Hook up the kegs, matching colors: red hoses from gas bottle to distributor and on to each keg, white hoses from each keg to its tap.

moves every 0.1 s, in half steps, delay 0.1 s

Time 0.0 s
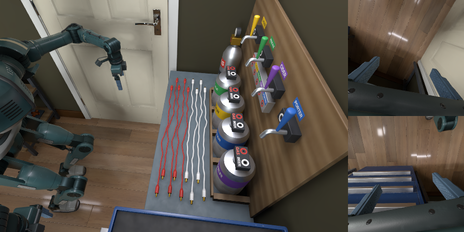C551 R410665271501600500490500599110e337601253 L432679456500600499490501600110e372634502

hold
R500498500 L500498500
R500490500e500490500 L500490500e500490500
R500480500e500478500 L500478500e500478500
R500470500e500468500 L500468500e500468500
R500462500e500462500 L500462500e500462500
R500452500e500458500 L500454500e500458500
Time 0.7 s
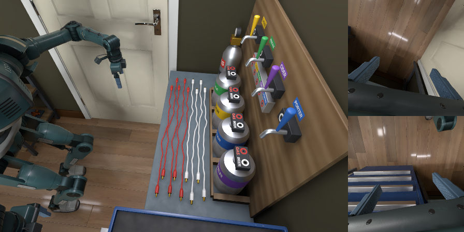C551 R410661271501600500490501599110e337597253 L432675456500600499490501600110e372630502

R500446500e498454501 L500448500e500454500
R500452500e500456500 L500452500e500456500
R500456500e500456500 L500454500e500456500
R500456500e500456500 L500456500e500456500
R500456500e500456500 L500456500e500456500
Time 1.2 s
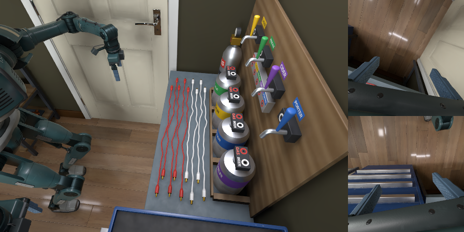C551 R410648271500600500490501599110e337586253 L432662456500600499490501600110e372618502

R500456500e500456500 L500458500e500456500
R500456500e500456500 L500456500e500456500
R500458500e500458500 L500458500e500456500
R500460500e500460500 L500460500e500458500
R500460500e500460500 L500460500e500460500
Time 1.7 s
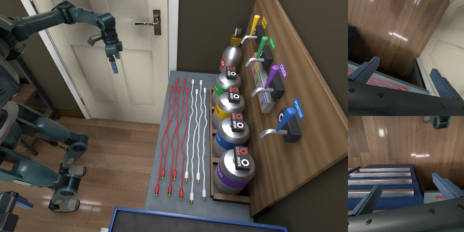C551 R410636271501600500490501599110e337574253 L432651456500600499490501600110e372607502

R500460500e500460500 L500460500e500460500
R500462500e500460500 L500462500e500460500
R500460500e500460500 L500460500e500460500
R500460500e500460500 L500458500e500460500
R500458500e500460500 L500458500e500460500
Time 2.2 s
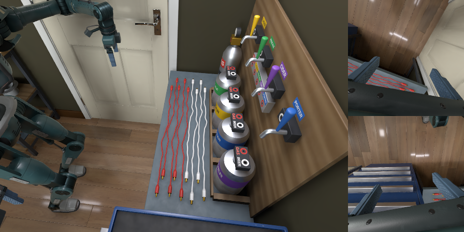C551 R410626271500600500490500599110e337564253 L432640456500600499490501600110e372596502

R500462500e500460500 L500462500e500460500
R500460500e500460500 L500462500e500460500
R500462500e500460500 L500462500e500460500
R500462500e500460500 L500462500e500460500
R500462500e500460500 L500462500e500462500
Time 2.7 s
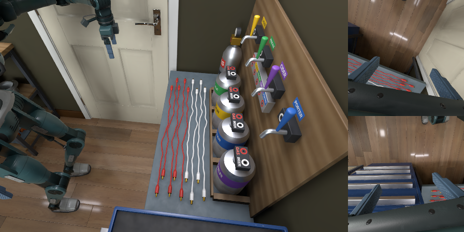C551 R410615271501600500490500599110e337553253 L432629456500600499490501600110e372585502

R500466500e502460499 L500464500e500462500
R500474500e502464499 L500474500e498466501
R500484500e502478499 L500484500e498478501
hold
hold
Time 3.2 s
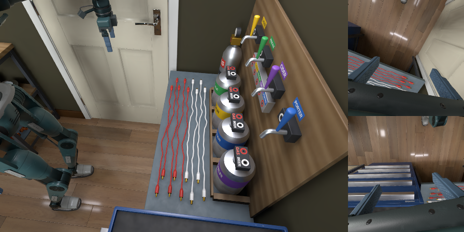C551 R410607271501600500490500599110e337544253 L432622456500600499490501600110e372576502

R503506501496492500460 L507512495496502495460
R503514503489484500460 L515526490492504490460
R507528506484472502460 L525546482489508483460
R511538506477462502460 L534562476485510474460
R512552508473452502460 L540578469481512467460
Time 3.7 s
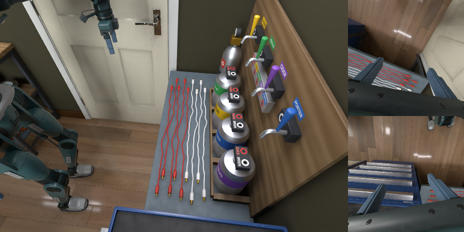C551 R410610271501600493478507597086e339545252 L435627454507600494494506600090e371579502

R513562512468442502460 L543588466478512461460
R517568515470438499460 L541592469477508457460
R517572517473436498500e532544494 L539590474478504455465
R516574519478434498500e520546492 L534586482478500455500
R514578525481432497500 L526584490479494457500
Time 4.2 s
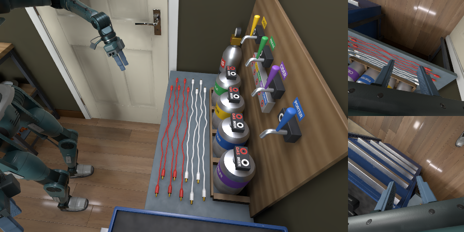C551 R414627275510595469434530569041e349556250 L446650446539589475507524597045e364592504

R514580529484434493500 L512580497478488461500
R512580532486434491500 L501574502479486463500
R509580533486434491500 L489570504481482469500
R505578535484434491500 L476566505485476478500
R500576539483438489500 L465564516491468488500
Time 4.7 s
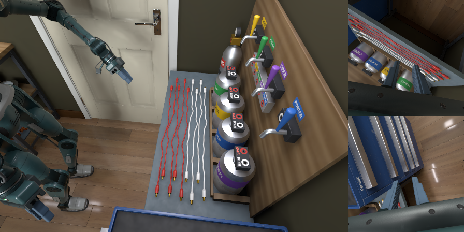C551 R418648282535588469410541514028e350572249 L448670445568565467508539592028e352607503

R497572542482442486500 L459558527496460495500
R496570545477448485500 L451554540501450504500
R495566547473454487500 L442550550506444510500
R496562551469464486500 L437542553511438517500e446548455
R498562555465472488500 L433534550511436522500
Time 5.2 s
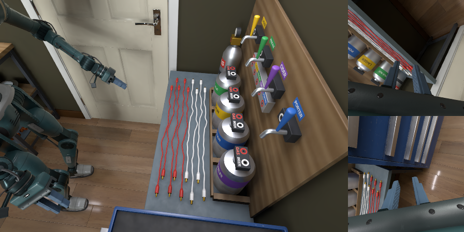C551 R417668293558578476421547461028e343595252 L436686453577564494473541587028e332627493

R497562559458484493500 L430524540511436523500
R496560562454496497500 L425518534510436526500
R491556566452508504500 L425510527509436529500
R488550567451518511500 L425502523508438531500e508528454
R487538565456524515500 L430500519507446529500
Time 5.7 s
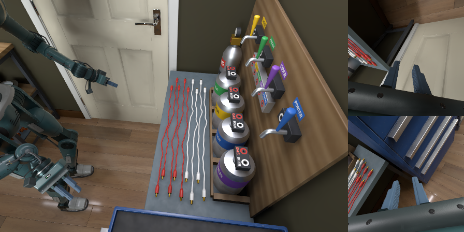C551 R415684308563563455427529438028e340628273 L417692464551577539422522558028e325637480

R486526557466526518500 L439498515506456526500
R486516542476522516500 L454498509504468520500
R489508528485516512500 L470496505501478514500
R495504515492508507500 L486498503501488508500
L496500500
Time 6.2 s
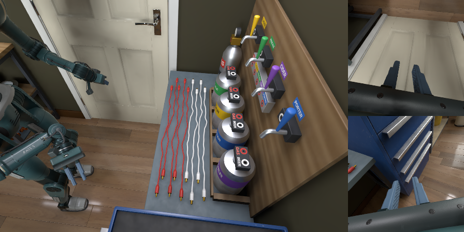C551 R411691321544553427414501449028e347644300 L402692468516582555404502526028e327641472

hold
hold
hold
hold
B502501499
B509503497
